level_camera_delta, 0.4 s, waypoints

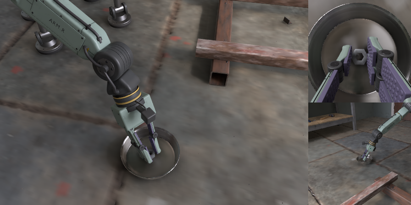R -25 609 361, 29 88 -37, -79 0 -61, 22. Camera 653, -2 76 65, 100 2 0

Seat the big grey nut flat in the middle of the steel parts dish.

R501503500500500500478
